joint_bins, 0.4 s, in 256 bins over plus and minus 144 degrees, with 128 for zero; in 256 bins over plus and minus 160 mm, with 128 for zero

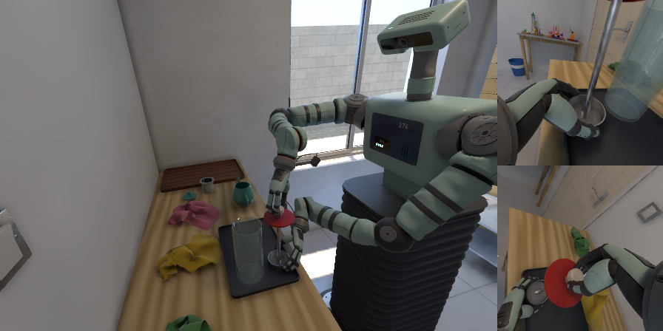R joints 85 34 -71 99 80 -74 68, 494 49 219, 0 0 -100, 76 65 0, 22, tips 13 22 105, 19 56 105, 3 57 105. L joints 41 -1 -61 69 27 -141 -131, 493 46 25, 81 9 -58, 10 -99 0, 63, tips 13 -3 105, 17 -78 105, 3 -79 105. Torso joints 287. Base. Camera 690 562 592, -20 -90 -39, -97 24 -6

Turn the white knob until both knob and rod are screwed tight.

138 118 119 121 140 98 188 22 128 128 128 128 128 128 128 128 128 128 128 128 128 128 128 128 154 128 128 128 128 128 128 128 128 128 128 128 128 128
